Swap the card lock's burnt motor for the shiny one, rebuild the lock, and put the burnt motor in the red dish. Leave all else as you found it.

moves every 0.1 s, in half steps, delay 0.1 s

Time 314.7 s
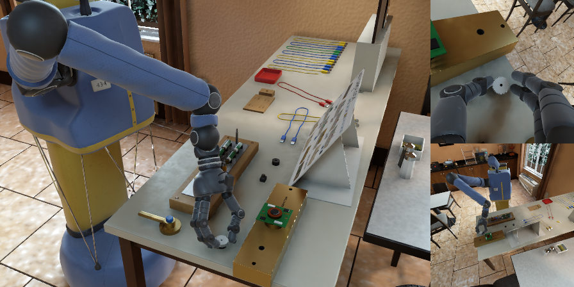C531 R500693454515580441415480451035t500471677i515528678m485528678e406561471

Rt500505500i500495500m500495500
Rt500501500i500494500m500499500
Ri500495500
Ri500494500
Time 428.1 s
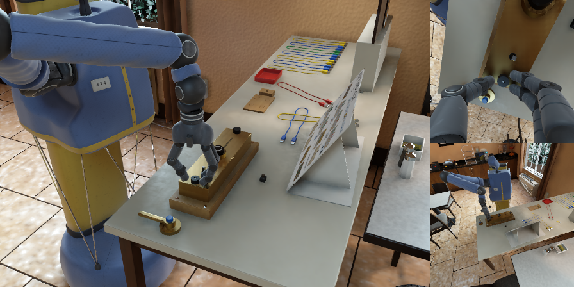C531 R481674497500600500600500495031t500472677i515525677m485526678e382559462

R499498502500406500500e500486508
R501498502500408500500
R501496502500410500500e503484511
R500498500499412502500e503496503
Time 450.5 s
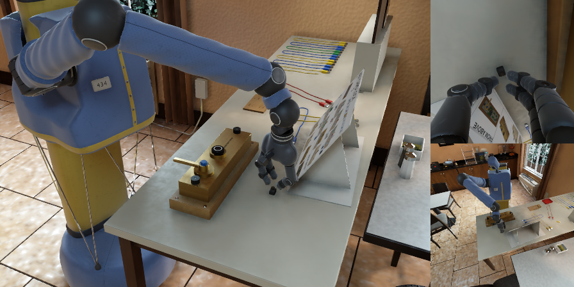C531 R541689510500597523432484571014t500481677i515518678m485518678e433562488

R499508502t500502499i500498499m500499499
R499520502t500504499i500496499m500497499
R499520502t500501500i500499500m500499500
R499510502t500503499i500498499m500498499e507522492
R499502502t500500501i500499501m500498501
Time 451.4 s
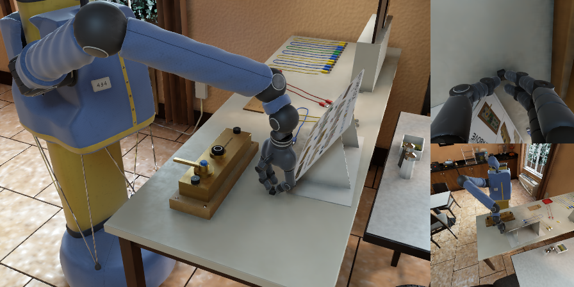C531 R541693510500597523432484571005t500486676i515514677m485514677e434566487

Ri500502501
Rt500504500m500495500
Rt500502499i500497499m500499499
Rt500503498i500494498m500498498
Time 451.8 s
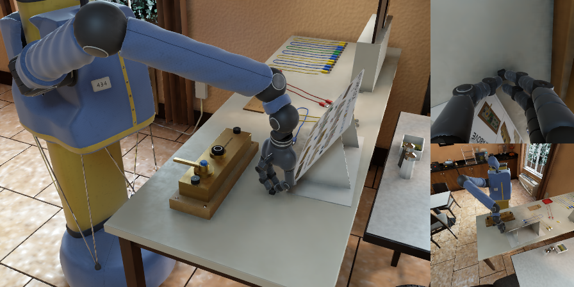C531 R541693510500597523432484571000t500490677i515514678m485509678e434566487

hold
Rt500503499i500494499m500499500
Ri500495499
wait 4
R499498502
hold
hold
R501496502
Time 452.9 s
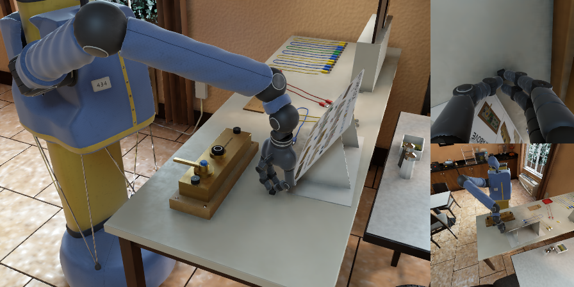C531 R541693510500597523432484571000t500490676i515513679m485508677e434566487

hold
hold
hold
R499496504
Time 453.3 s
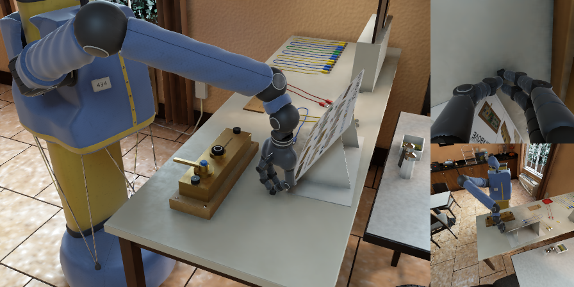C531 R541693510500597523432484571000t500490676i515512679m485508677e434566487

hold
R499496502
hold
R499494502
R499492502
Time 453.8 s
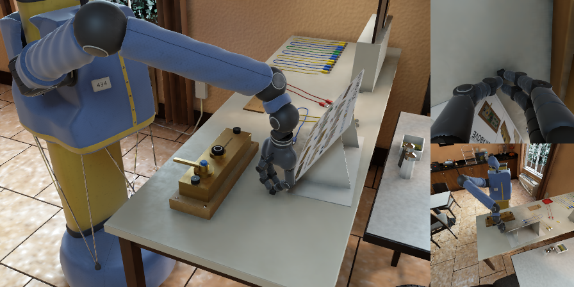C531 R541692510501597523432484571000t500490676i515512679m485508677e434566487

R499488504
R499482504
R501482502
hold
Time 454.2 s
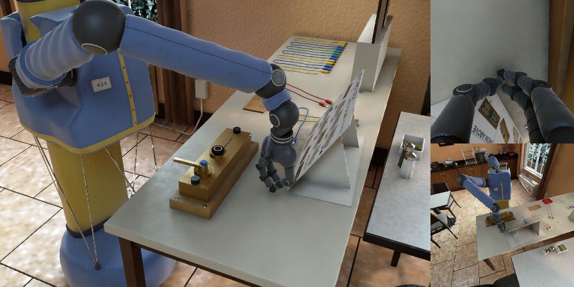C531 R541690510501597523432484571000t500490676i515512679m485508677e433564487

R499496502
hold
hold
R499478504
R499454504
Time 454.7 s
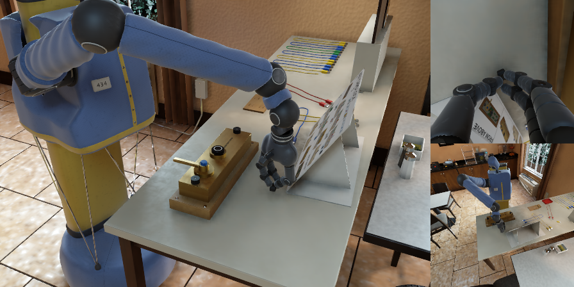C531 R541689510501597523432484571000t500490676i515512679m485508677e433564487

R499426502
R501410502
R501396502
R496396505e486446531
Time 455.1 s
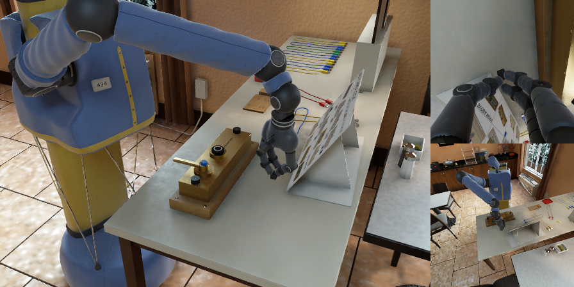C531 R541675510501597523432484571000t500490676i515512679m485508677e430557490

R479404514
R455418526
R429450535
R412476542
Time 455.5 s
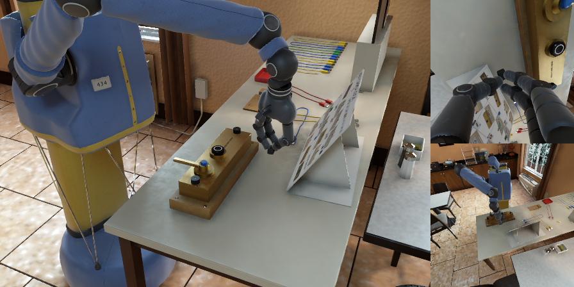C531 R536655512501597523432484571000t500490676i515512679m485508677e422545493

R404494546e429486466
R406498547e432488469
R405498551e432492469
R403498550e432496469
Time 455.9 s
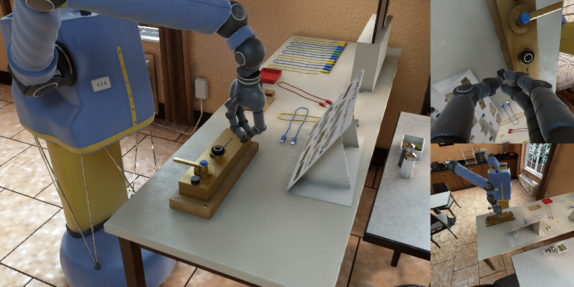C531 R517653521501597522432485571000t500490676i515512679m485508677e405540486

R402498548e434498469
R404498546e435500472
R406498549e436500476
R406502547e438504477
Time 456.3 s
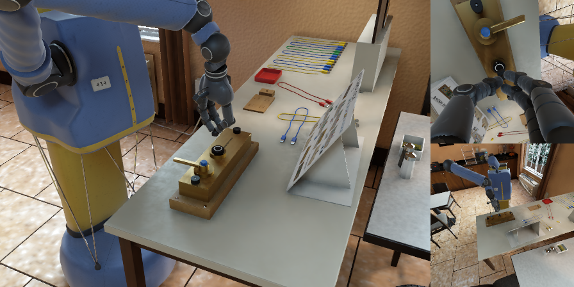C531 R496653531501597522432485571000t500490676i515512679m485508677e390538480

R409516545e447510474
R419536540e463520472
R448564528e494532471
R477580514e519542472
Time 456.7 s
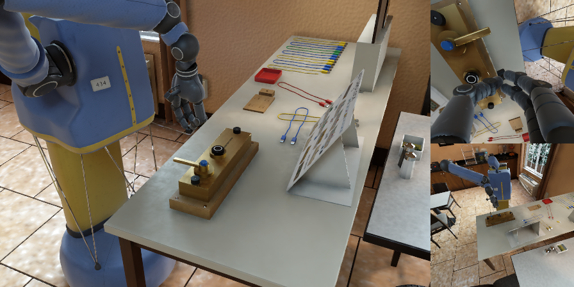C531 R476657540501598522432485571000t500490676i515512679m485508677e378539476

R494572506i500494498m500499500e526538477
R499550504e520528483
R497524503
hold
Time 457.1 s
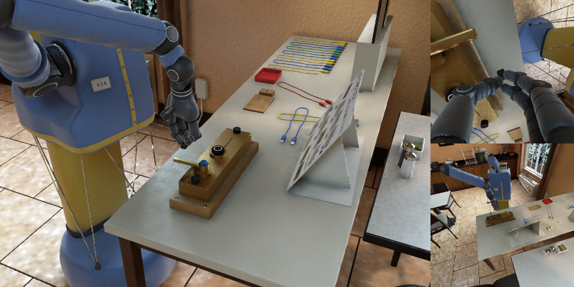C531 R473672542500597523432483571000t500490676i515512679m485507677e383546471

hold
hold
R501498502
B499502500
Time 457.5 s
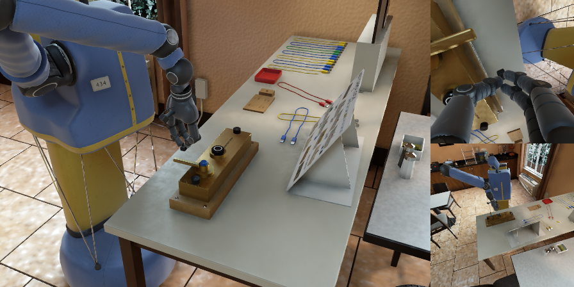C531 R473673542500597523432484571000t500490676i515512679m485507677e383547471

B498507500
B496513500
B494519500
B492524500
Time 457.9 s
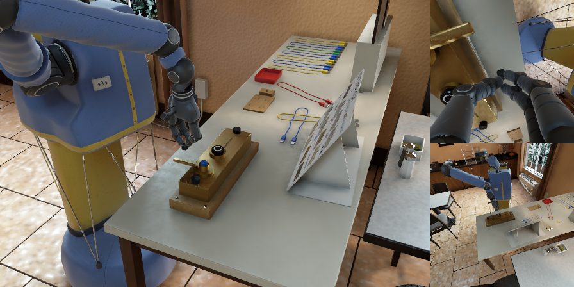C531 R474673544501597523432483571000t500490676i515512679m485507677e384547474

B491529500
B489535501
B487540501
B486544501
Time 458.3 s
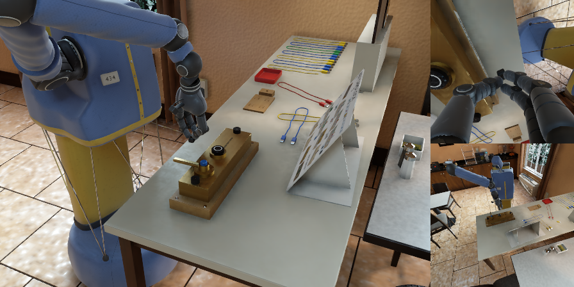C531 R480673556500597523432484571000t500490676i515512679m485507677e390547486

B485548501
B483552500
B482556500
B481559501
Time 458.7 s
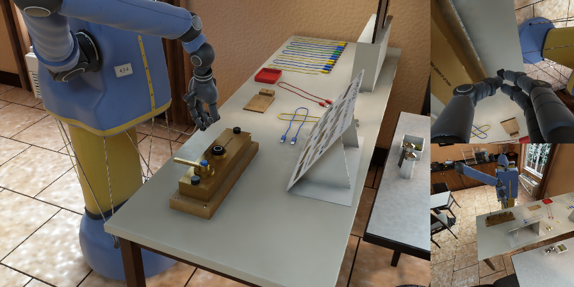C531 R489673576500597523431483571000t500490676i515512679m485507677e399547505

B480563501
B479565501
B479567501
B478569501
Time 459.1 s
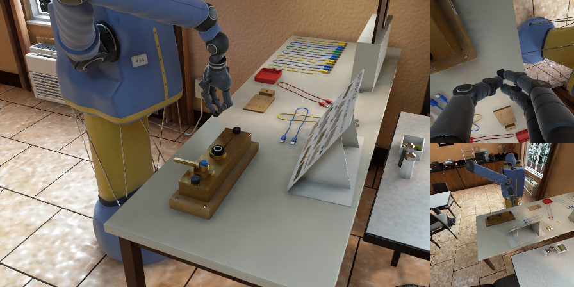C531 R501673602500597523431484571000t500490676i515512679m485507677e411547531

B478569501
B478570501
B477572501
B477571501
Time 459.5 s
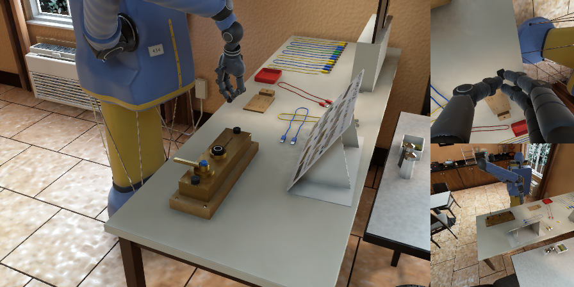C531 R514673631500597523431484571000t500490676i515512679m485507677e425547559

B478569501
B478570501
B478568501
B479565501
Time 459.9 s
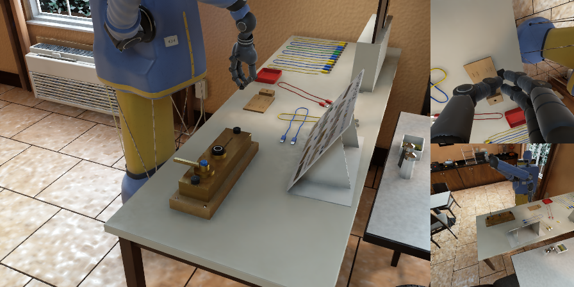C531 R528673661500597523431484570000t500490676i515512679m485507677e438547589

B480563501
B480562500
B481558500
B482554501
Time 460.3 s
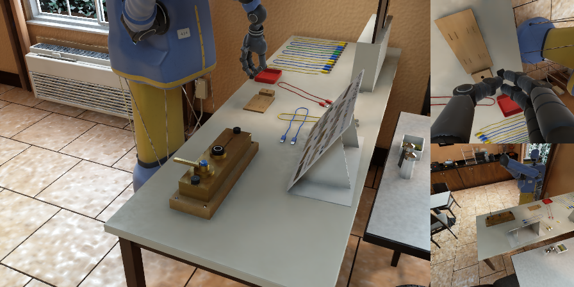C531 R538673684500597523431484570000t500490676i515512679m485507677e450547615

B484551501
B486547501
B487542500
B488538500
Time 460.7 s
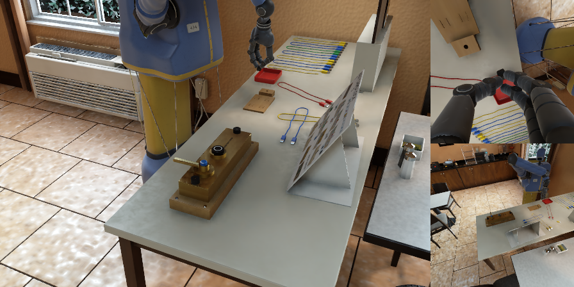C531 R549673709500597523431484570000t500490676i515512679m485507677e460547636

B489533501
B491527501
B493522500
B495517500
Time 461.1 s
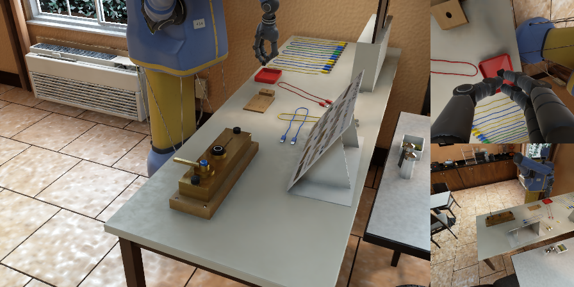C531 R556673723500597523430484570000t500490676i515512679m485507677e467547650

B496511500
B498506500
hold
hold
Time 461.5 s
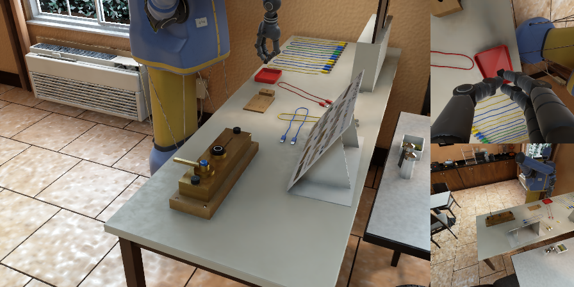C531 R558673728500597523430484570000t500490676i515512679m485507677e469547656

hold
hold
R508520507499500502500
R516542509501500502500
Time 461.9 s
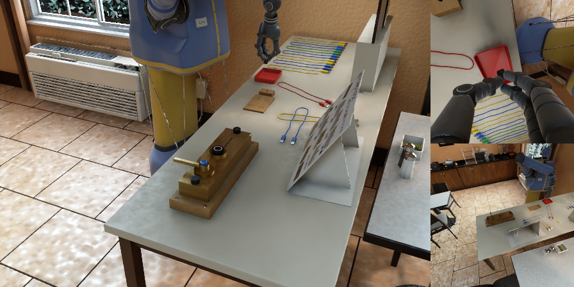C531 R558673728500597523430484570000t500490676i515512679m485507677e469547656

R520550508501500502500
R517542507501500502500e537524496
R507524504
hold
